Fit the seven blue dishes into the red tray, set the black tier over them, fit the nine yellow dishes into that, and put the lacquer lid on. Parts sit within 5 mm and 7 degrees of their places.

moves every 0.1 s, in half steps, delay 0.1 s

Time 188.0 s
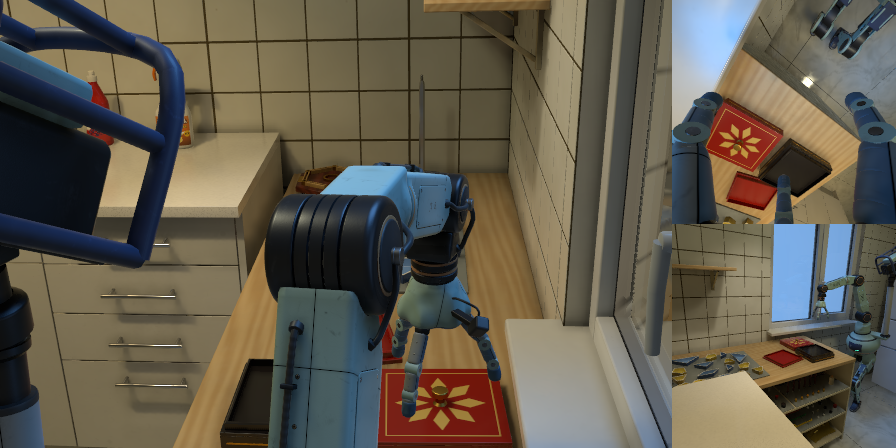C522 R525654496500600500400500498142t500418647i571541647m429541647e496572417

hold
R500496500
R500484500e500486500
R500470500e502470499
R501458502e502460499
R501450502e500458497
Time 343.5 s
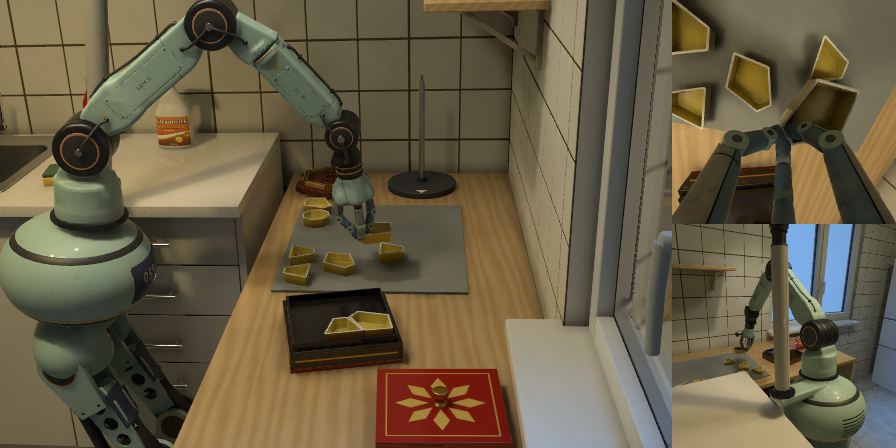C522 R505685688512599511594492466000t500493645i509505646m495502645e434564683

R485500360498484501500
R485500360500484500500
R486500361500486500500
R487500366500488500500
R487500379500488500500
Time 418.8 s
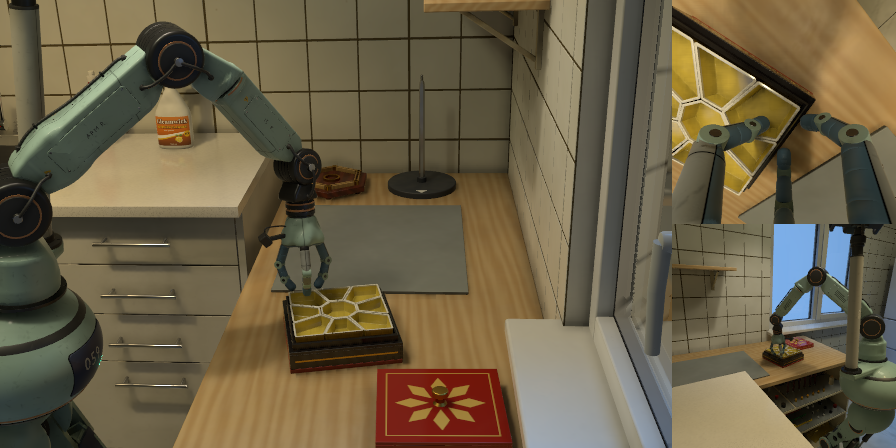C522 R475692646502599485487515598043t500472647i527515647m473515647e423569625

R517438476505500496500i498499500
R531444455508500494500
R548464435513500490500
R559482423514500489500
R556494426514498489500
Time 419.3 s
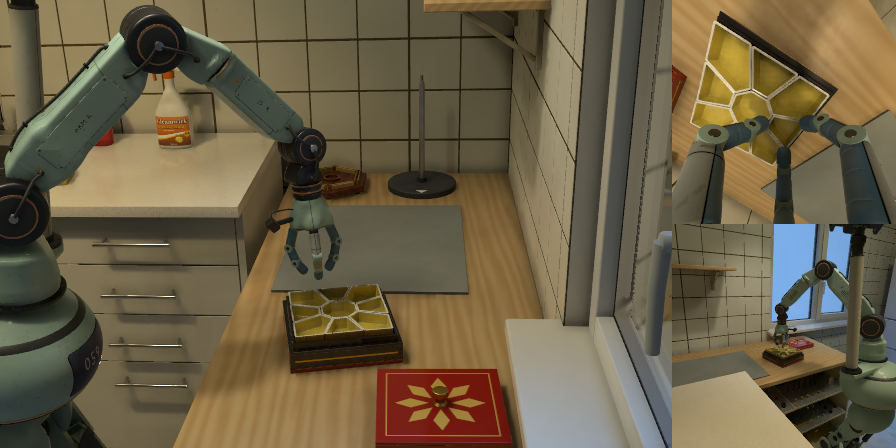C522 R483679635508599492488508599040t500472647i525514647m476514647e418560616

R545498440510498490500
R526498462505500494500
R512500486503500498500
R505500496
R502500499
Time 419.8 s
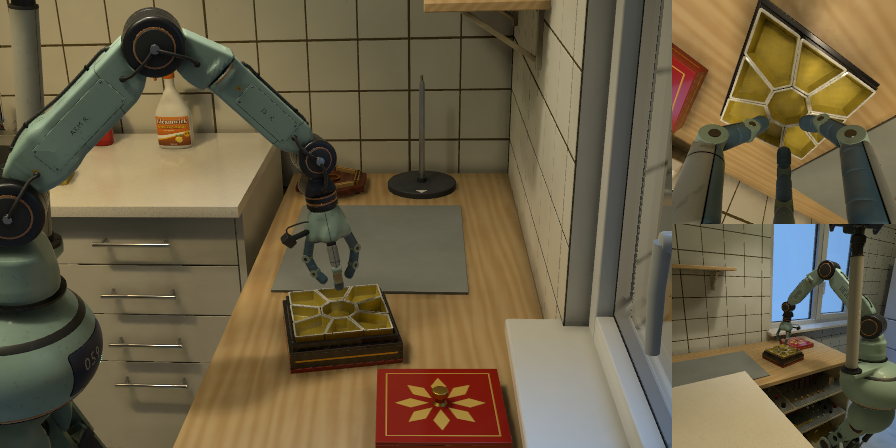C522 R492679624514599500487502599040t500472647i525514647m476514647e420560607

hold
hold
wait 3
R504500495
R509500485500502500500
R523500462500504500500
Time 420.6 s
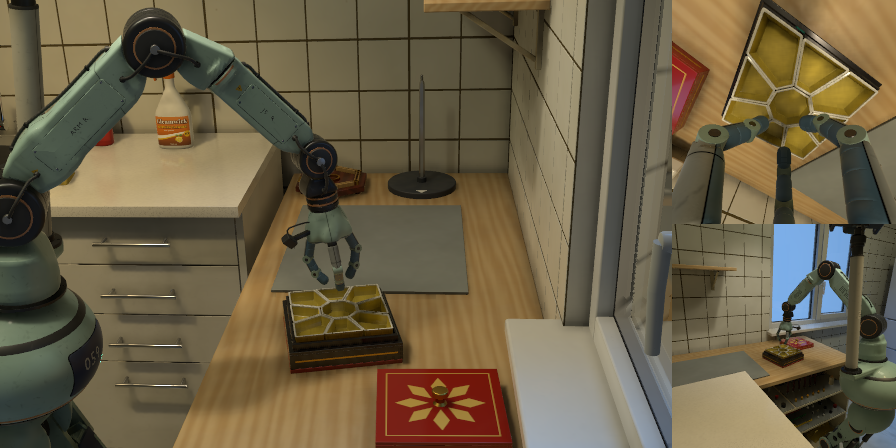C522 R493679623514599500487502599040t500472647i525514647m476514647e420560607

R538500438500504500500
R552502414500506500500
R563502398500508500500
R566500390500508500500
R568500389499508498500
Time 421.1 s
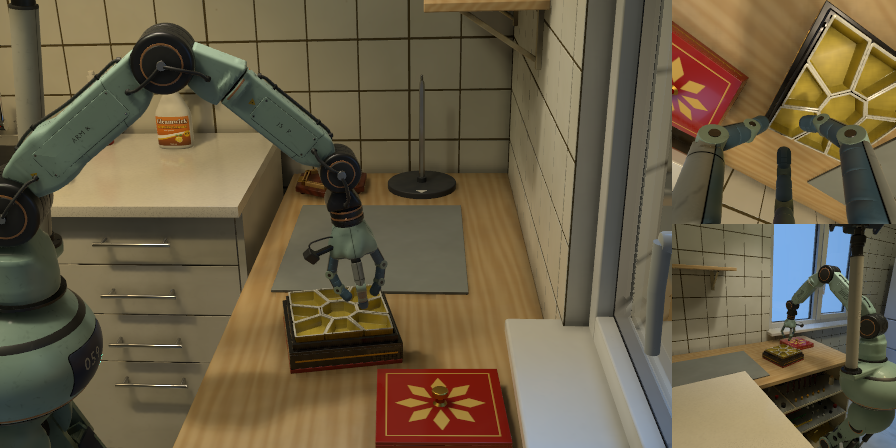C522 R505679602513599499493502600040t500472647i525514647m476514647e426565599

R568500392499508498500
R568502392499508498500
R566504390499508498500
R565508391499508498500
R561522399499508498500
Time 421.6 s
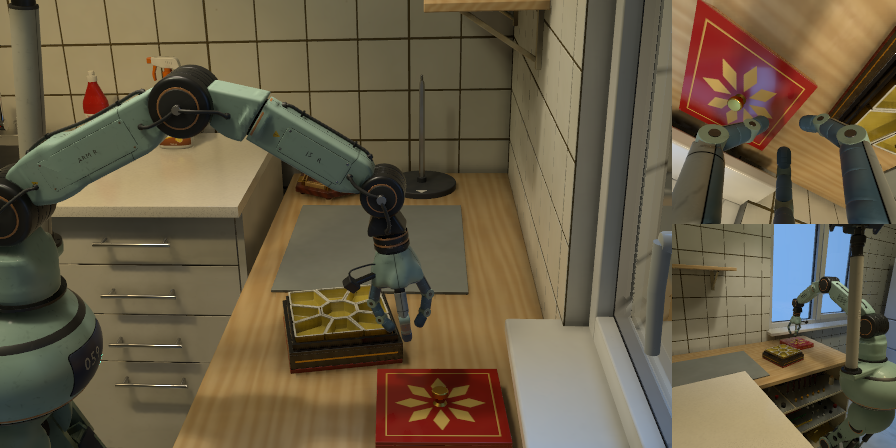C522 R523679572513599498500502600040t500472647i525514647m476514647e436580585

R555540411499508498500
R540552438
R525554463499502498500
R511540484
R505522496
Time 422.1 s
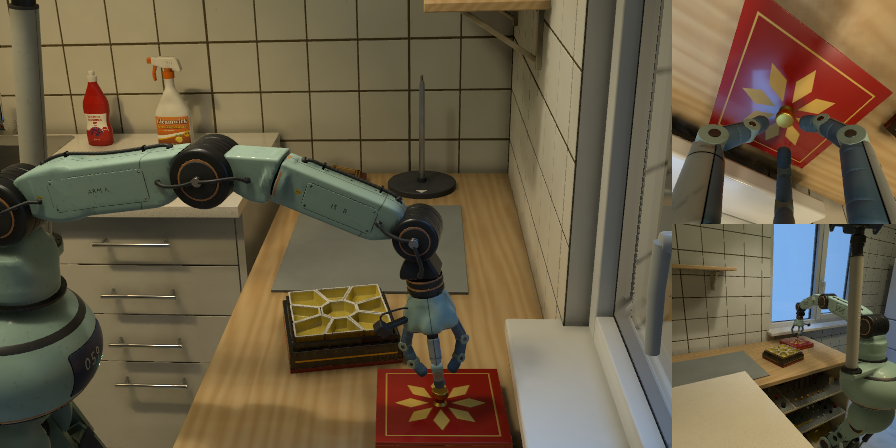C522 R534691554513599498505502600040t500472647i525514647m476514647e443606574

R503508500
hold
hold
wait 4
R500502500
R500506500
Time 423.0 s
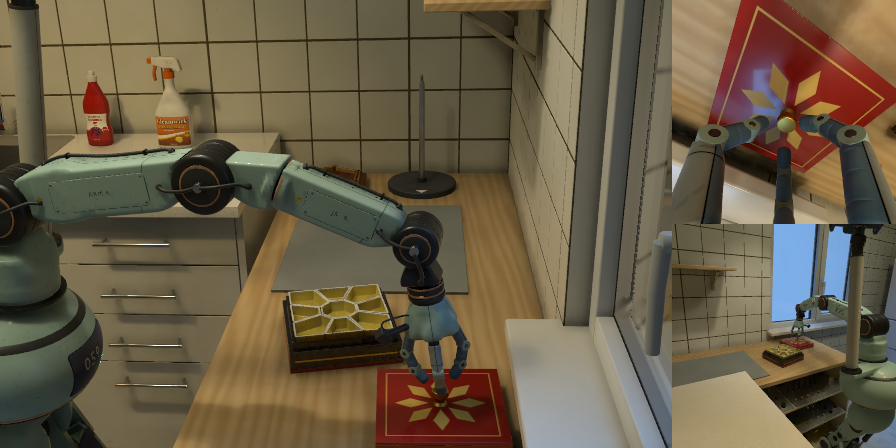C522 R534692554514599497505502600040t500472647i525514647m476514647e444608574

R501508502
R501508502
R501508502
R501510502
R501510502
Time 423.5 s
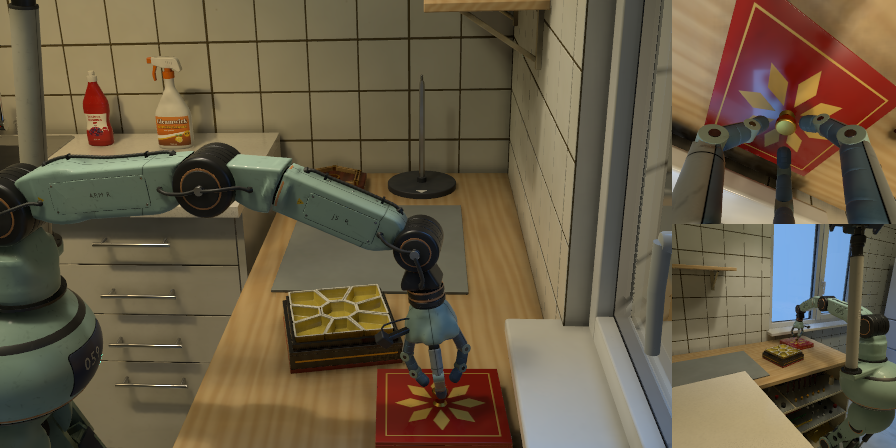C522 R535694555514599497505502600040t500472647i525514647m476514647e444610574

R501510502
R500512500
R500512500
R500512500
R500510500
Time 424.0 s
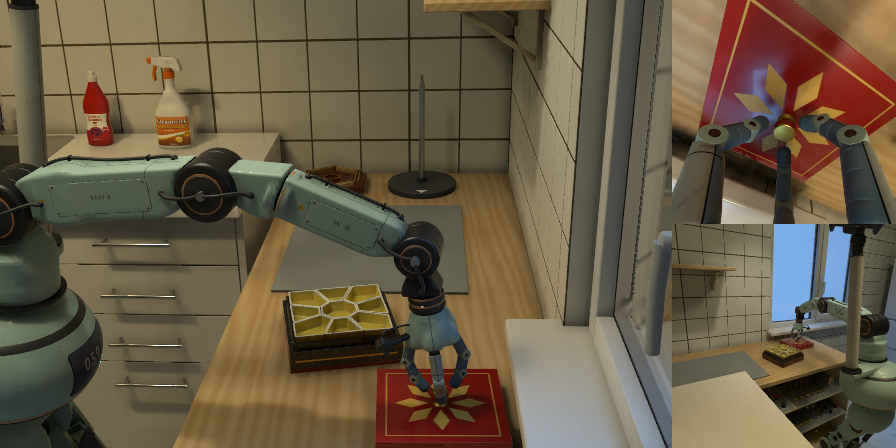C522 R535697555513599497505502600040t500472647i525514647m476514647e445612574

R500510500
R500512500
R500510500
hold
hold
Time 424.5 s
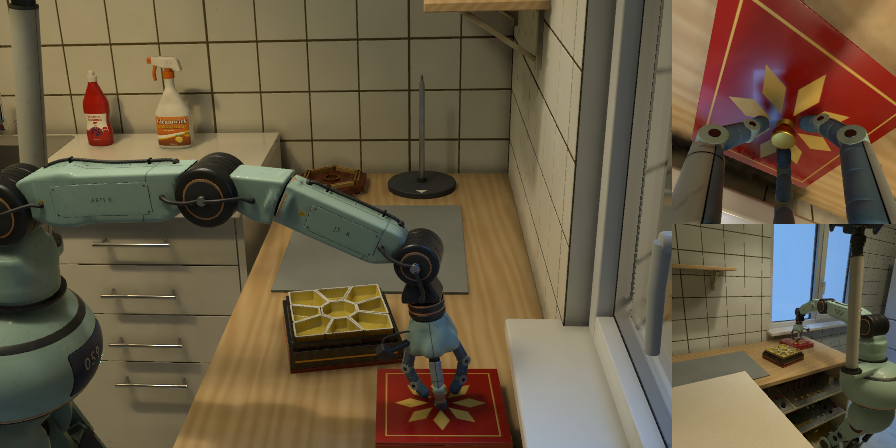C522 R535700555514599497505502600040t500472647i525514647m476514647e445614574

hold
Rt500505500i496497500m504497500
hold
Rt500505500i495497500m504498500
Rt500505500i495498500m505498500
Rt500505500i495498500m505498500
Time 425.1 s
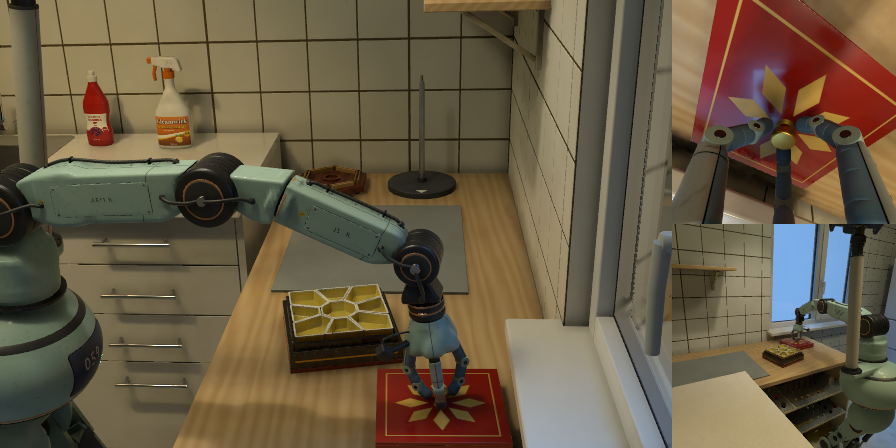C522 R535700555514599497505502600030t500477647i520511647m480511647e445614574

Rt500505500i495497500m505497500
Rt500499500i495497500m501499500
Rt500502499i498499499m502498499
Rt500511495i488493493m513492493
Rt500520491i479488486m523487486
hold
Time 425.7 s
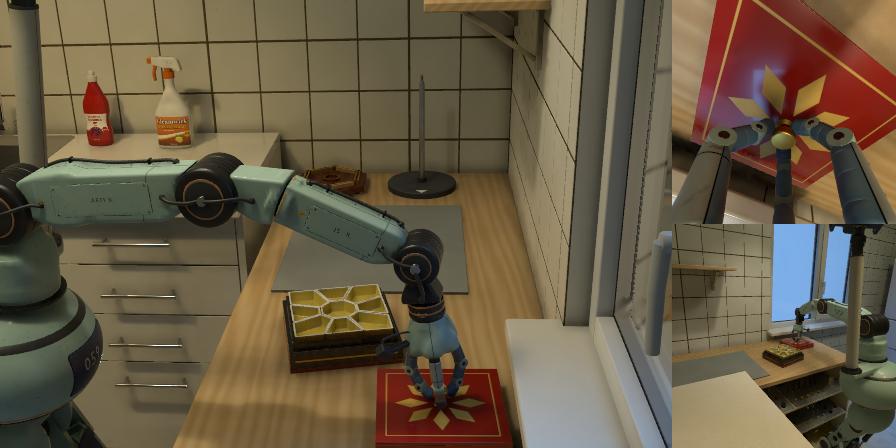C522 R535700555514599497505502600022t500481647i516509647m483510647e445614574

hold
Rt500514493i483490490m517490490
hold
Rt500516491i481488488m519489487
Rt500518490i479486486m522488485
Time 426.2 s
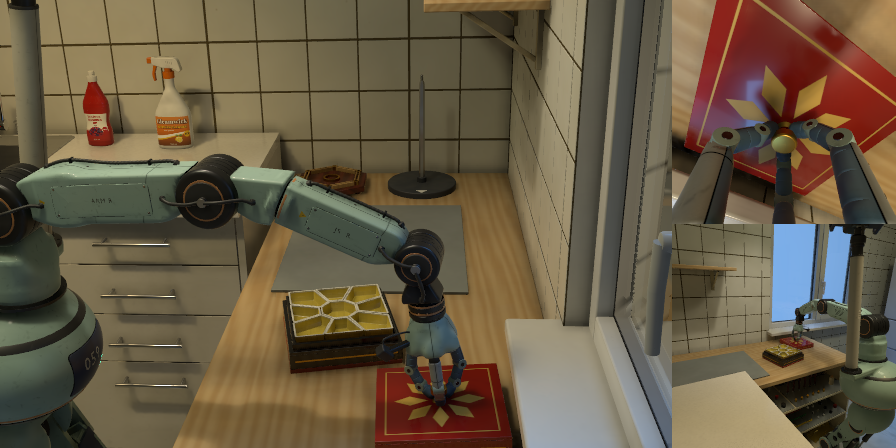C522 R535700555513599497504502600015t500484645i513508644m487507645e445615574

Rt500520488i477485483m524486482
Ri477485484m524487483
R499498498t500518490i480486486m521488485
R493490498t500519489i477485484m523487483
R483480498
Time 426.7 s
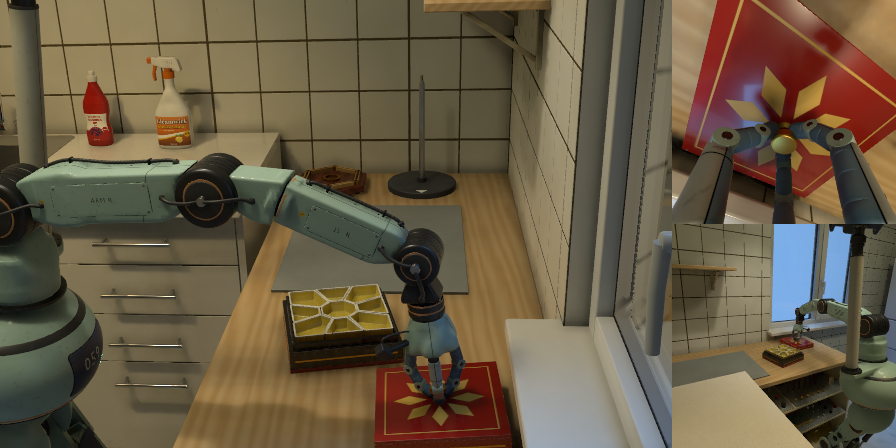C522 R534700555513599498504502600013t500485645i512508644m488507645e445614574

R473466498t500517491i481486487m520489486
R468450497t500517490i479484485m522489484
R473438498t500518490i478483484m523488484
R482434499
R489436499
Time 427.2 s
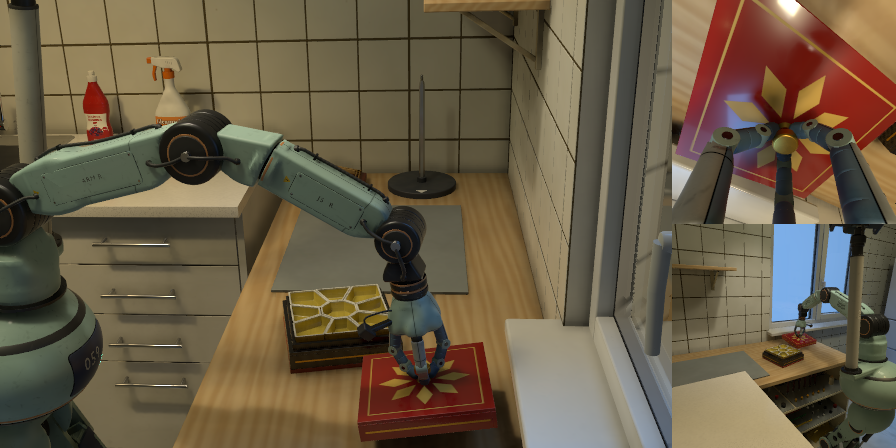C522 R527688554514599497505502600012t500486644i512508644m489507645e441596574

R494440499
R497448500
R498458501
R496474505
R494484512
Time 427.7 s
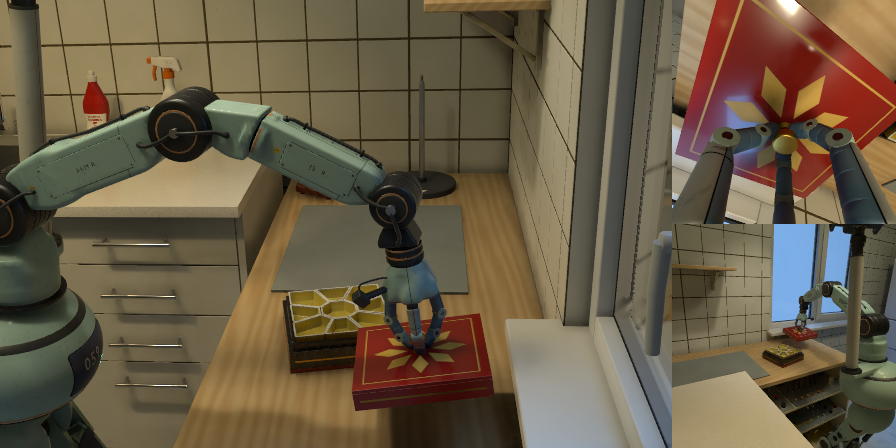C522 R526675554514599497505502600012t500486644i512508644m489507645e437586575

R488492524500498500500
R482496539
R475498552501496502500
R468498566500494503500
R462498575500494503500
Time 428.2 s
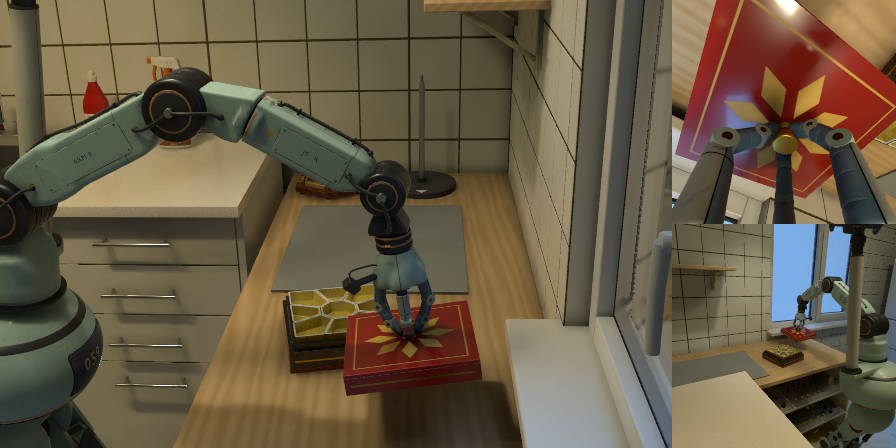C522 R521674564513599498502502600012t500486644i512508645m489507645e435579579

R460498582500494503500i479482483
R460498585501494502500
R461498584501494502500
R460498582501494504500
R458498583501494504500
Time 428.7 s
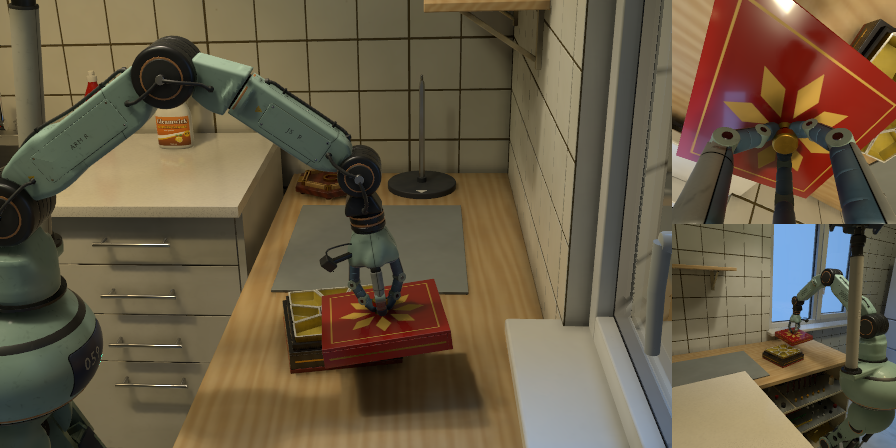C522 R511674586512599498497503600012t500486644i513508645m489507645e429569589

R458498583501494502500
R461496584501494502500
R461498581500494503500
R462498578500494503500
R464498574502494503500
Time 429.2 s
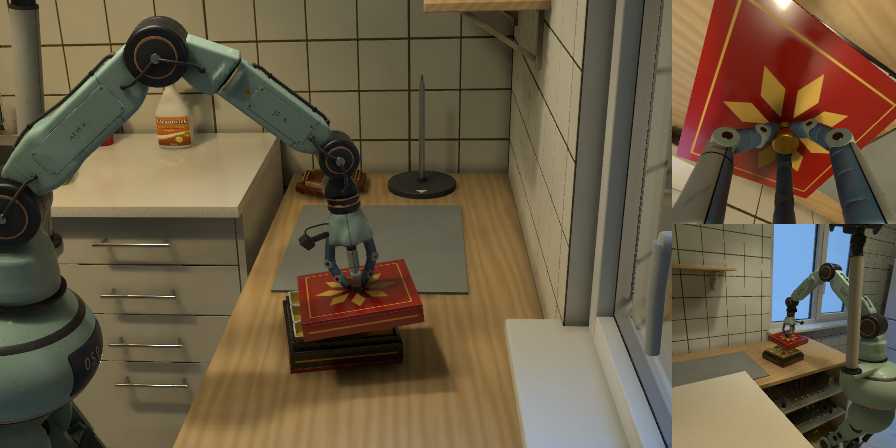C522 R500674609510599498491503600012t500486644i513507645m489507645e424562600

R469498565502494503500
R475500550
R483500536500498500500
R488504524500498500500
R494506512
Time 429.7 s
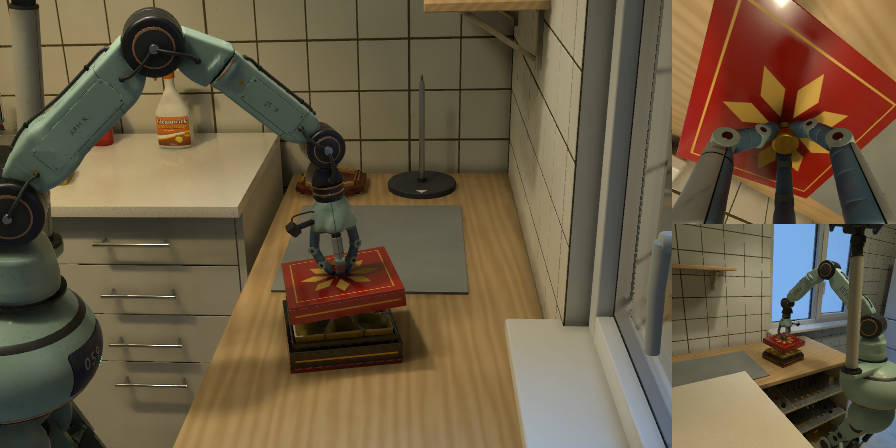C522 R493674623509600499487502599012t500486644i513507645m489507645e420560606

R498506504
hold
hold
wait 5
R500498500501500502500
R500502500502500503500
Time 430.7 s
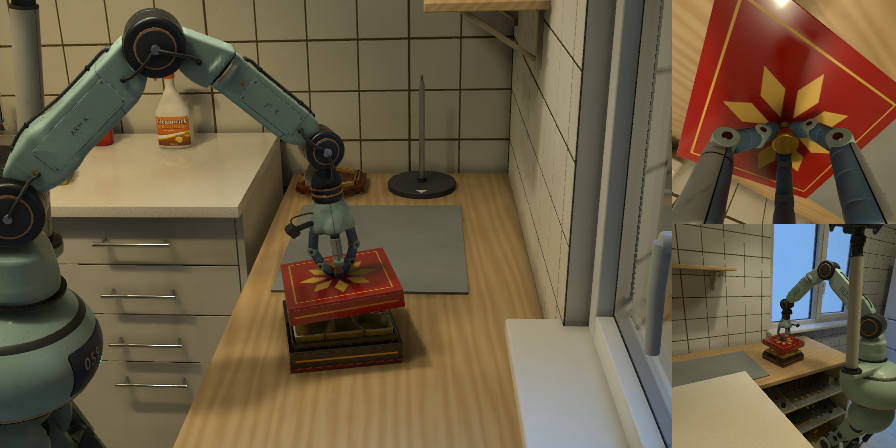C522 R493675624509600499487502599012t500486644i513507645m489507645e421560607

R500508500502500506500
R502516499502500506500
R502522499503502508500i478482483m522489485
R502522499503502508500
R502522499502500506500
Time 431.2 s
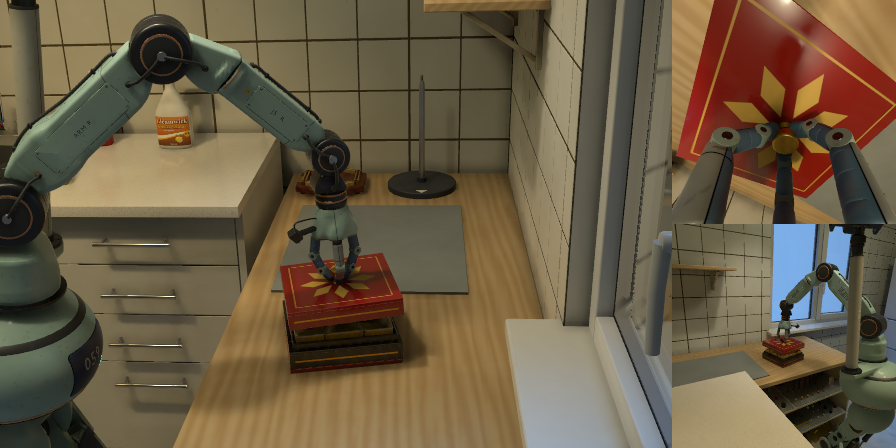C522 R493678624503600502488499599012t500486644i513507645m489507645e424563607

R500514500
R499506498501502502500
hold
R500498500500500500500
hold
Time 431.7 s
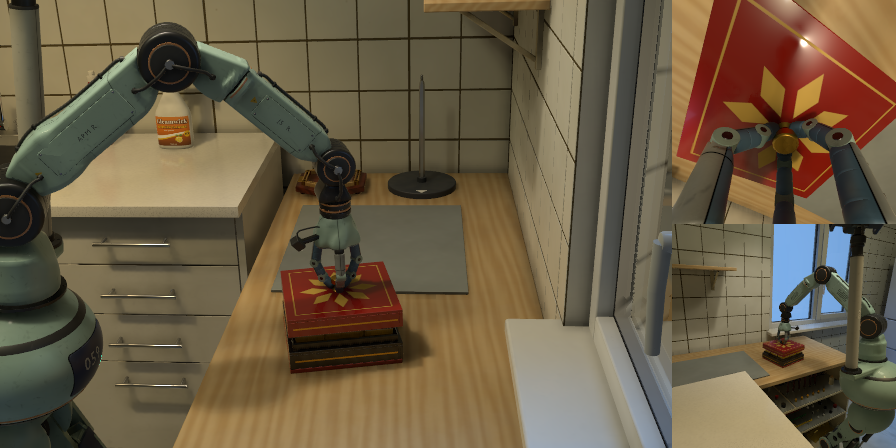C522 R493682624500600503489497599012t500486644i513507645m489507645e426566607

hold
hold
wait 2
R500502500
R500504500
R500508500t501517490i478481482m521489485
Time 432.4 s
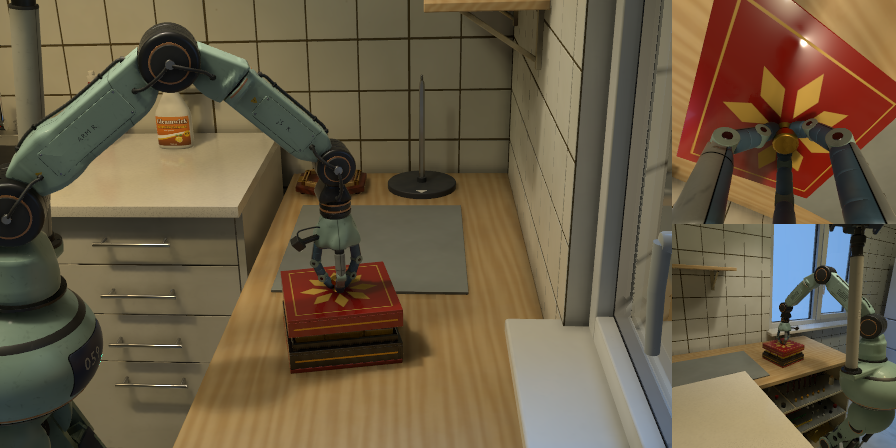C522 R493683624500600503488497599012t500486644i513507645m489507645e426566607

R500508500
R499510498
R499510498
R500510500
R500510500t501517490
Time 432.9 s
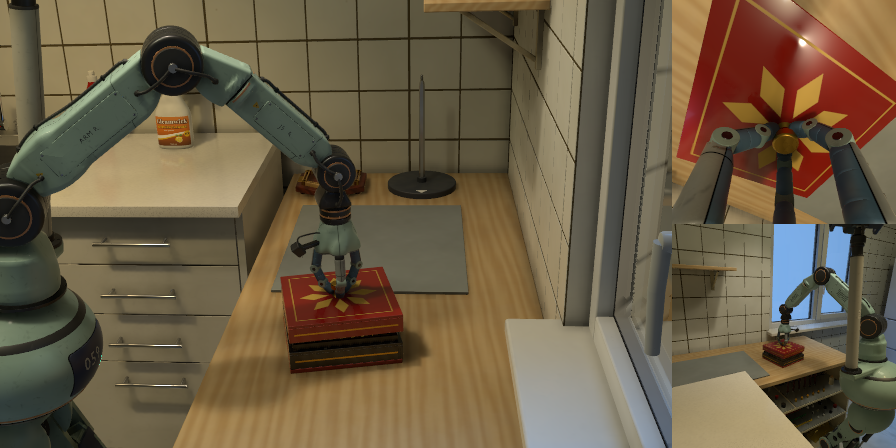C522 R493685624500600503488497599012t500486644i513507645m489507644e427568607

R500510500t501517491m520489486
R500508500
R500508500
R500510500
R500510500
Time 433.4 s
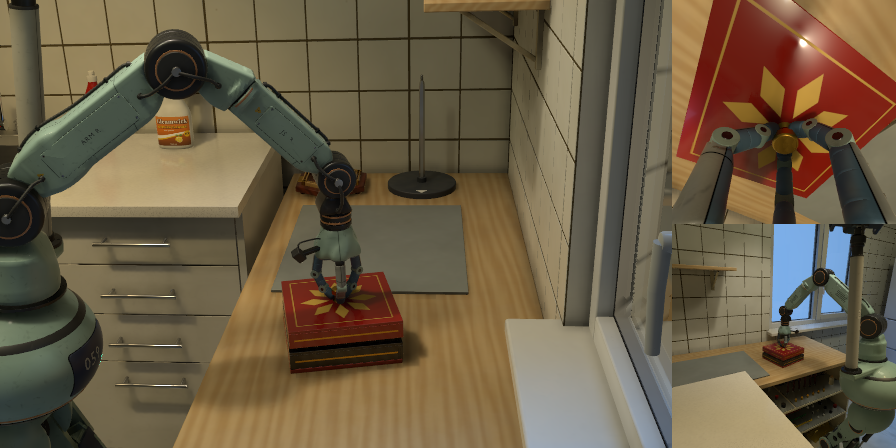C522 R493688624500600503488497599012t500486644i513507645m489507645e428569607

R500510500t501517491
R500508500t501517491
Rt501517491
Rt501517491
R500498500500500500500t501517491
Rt501517491
Rt501517491
